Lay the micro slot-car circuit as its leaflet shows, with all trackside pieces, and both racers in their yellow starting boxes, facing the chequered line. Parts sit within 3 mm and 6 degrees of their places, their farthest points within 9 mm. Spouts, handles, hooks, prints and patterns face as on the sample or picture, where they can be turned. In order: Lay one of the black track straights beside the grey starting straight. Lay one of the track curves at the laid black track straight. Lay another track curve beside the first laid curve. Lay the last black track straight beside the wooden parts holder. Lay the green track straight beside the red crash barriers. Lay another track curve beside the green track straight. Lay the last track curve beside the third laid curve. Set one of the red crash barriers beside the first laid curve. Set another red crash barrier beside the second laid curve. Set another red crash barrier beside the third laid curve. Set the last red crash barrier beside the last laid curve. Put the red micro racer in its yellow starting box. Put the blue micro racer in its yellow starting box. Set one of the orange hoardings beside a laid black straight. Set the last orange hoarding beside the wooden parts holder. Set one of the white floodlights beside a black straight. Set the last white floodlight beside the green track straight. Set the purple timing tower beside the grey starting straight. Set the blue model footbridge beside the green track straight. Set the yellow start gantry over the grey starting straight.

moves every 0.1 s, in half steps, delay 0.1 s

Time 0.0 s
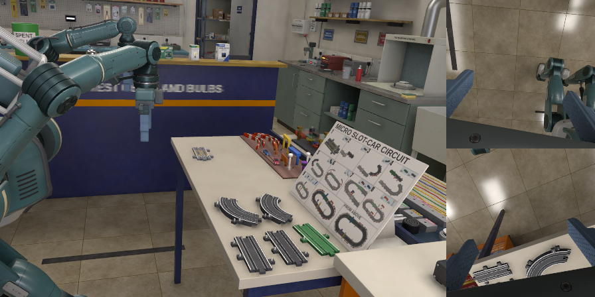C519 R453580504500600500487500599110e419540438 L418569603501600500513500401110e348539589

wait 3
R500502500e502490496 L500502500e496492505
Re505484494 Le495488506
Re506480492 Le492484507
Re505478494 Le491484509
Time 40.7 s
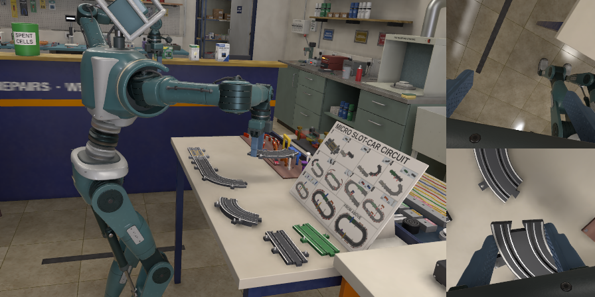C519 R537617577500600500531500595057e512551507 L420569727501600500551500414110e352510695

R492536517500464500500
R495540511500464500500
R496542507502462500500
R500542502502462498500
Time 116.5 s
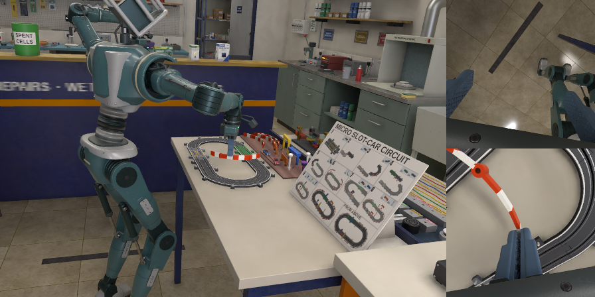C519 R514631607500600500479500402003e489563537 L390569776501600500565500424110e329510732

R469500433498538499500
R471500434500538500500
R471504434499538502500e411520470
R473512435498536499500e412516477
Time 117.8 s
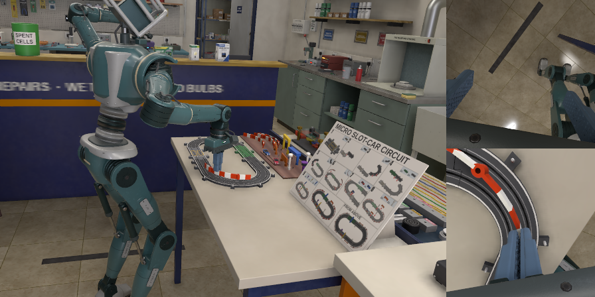C519 R503637583500600499438500422003e456569526 L390569776501600500565500424110e329510732

R487504479
R481504473
R481502473
R485502479
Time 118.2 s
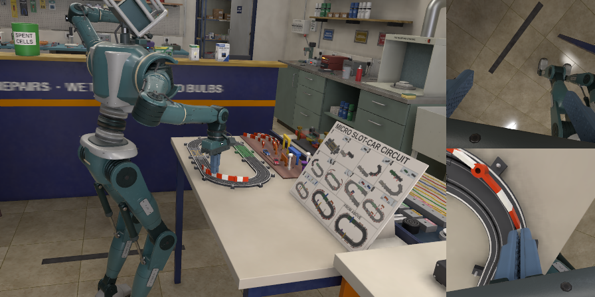C519 R500638578500600500438500422003e449568525 L390569776501600500565500424110e329510732

R490504487
R496508494
R499512497
R500516500e513486499
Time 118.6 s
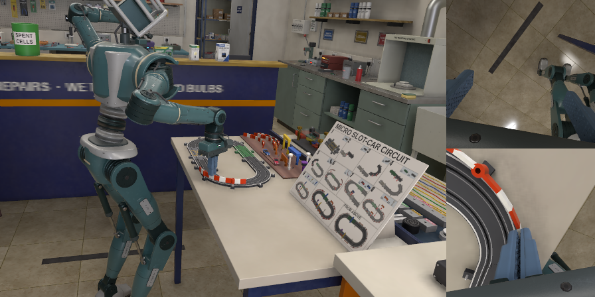C519 R499639576500600500438500422003e446567525 L390569776501600500565500424110e329510732

R500516500e514480497
R500516500
R500518500
hold
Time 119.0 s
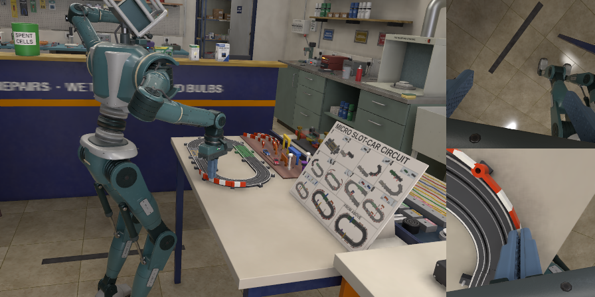C519 R499641576500600499438500422003e449564525 L390569776501600500565500424110e329510732

hold
R500510500
R500504500
R500502500
R500500500
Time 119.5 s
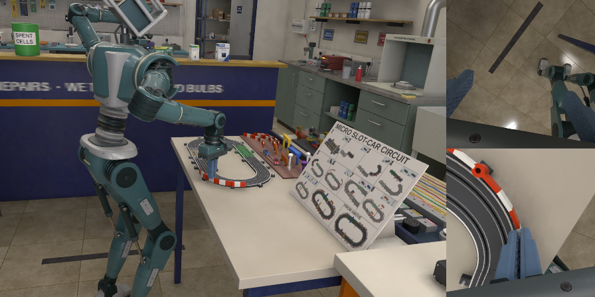C519 R499641576501600499438500422003e449564525 L390569776501600500565500424110e329510732

hold
hold
R500500500500500500510
hold
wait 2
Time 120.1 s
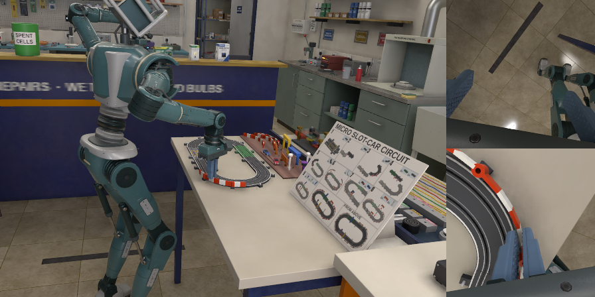C519 R499641576501600499438500422013e449564525 L390569776501600500565500424110e329510732

R500486500
R501464503500496500500
R504444506499488502500e494494498
R509436515499476502500e509496499
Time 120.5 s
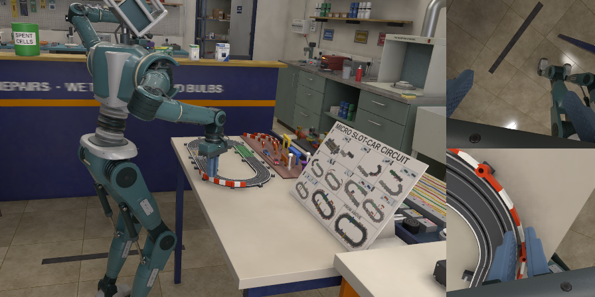C519 R499636576501600499439500420013e448563525 L390569776500600500565500424110e329510732

R521442524500466500500e530498501
R529456536500462500500
R536468543500460500500
R540480549500460500500
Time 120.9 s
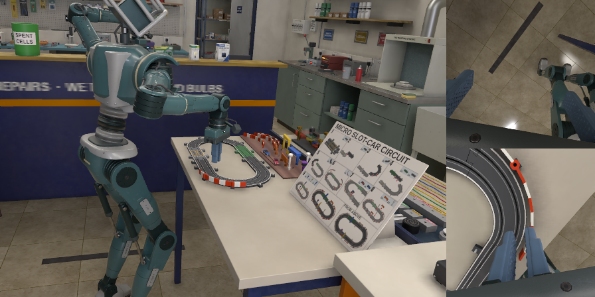C519 R504625582500600499460500408013e458562525 L390569776500600500565500424110e329510732

R543490552500462500500
R543496552500462500500e585500524
R541498552502462501500e577502528
R542498550500462500500
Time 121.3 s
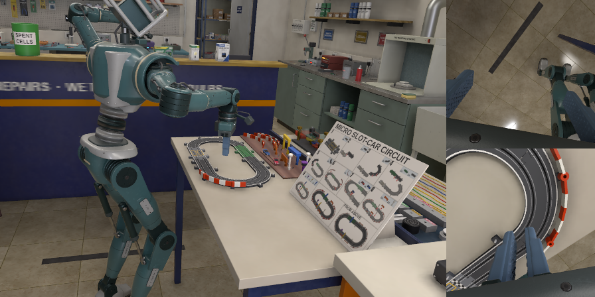C519 R513623593500600499488499401013e475562530 L390569776500600500565500424110e329510732

R544498551500462500500
R543498552500462500500
R543498552500460500500
R541498552500460500500
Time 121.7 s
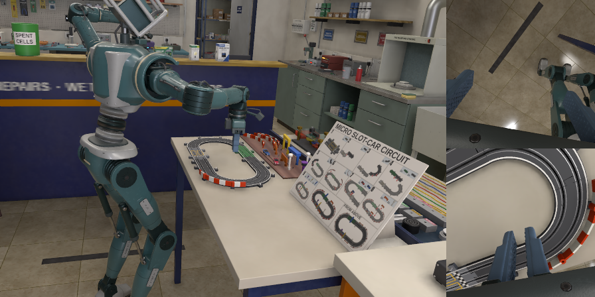C519 R522622604500600499517499401013e491560538 L390569776501600500565500424110e329510732

R541498552502462501500
R541498552503462499500
R544498551501462498500
R543498552500462500500
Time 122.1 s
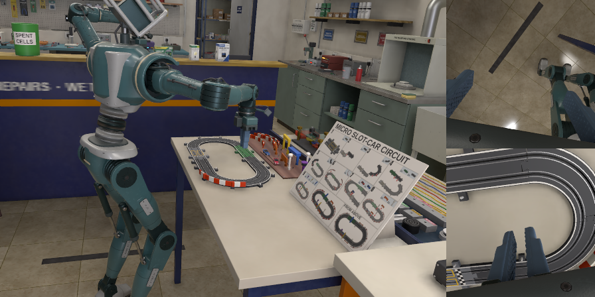C519 R531622615500600500544500410013e502558548 L390569776500600500565500424110e329510732

R543498552500462500500
R541498552501462498500
R541498552501462498500e536490554
R543498552500460500500e535488556
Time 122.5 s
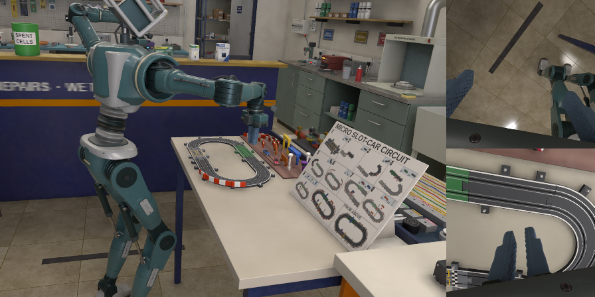C519 R540621626501600500567500426013e511557559 L390569776500600500565500424110e329510732

R544498551500460500500e533490557
R544498551500462500500e529492555
R541496552500462500500
R543496552501462498500
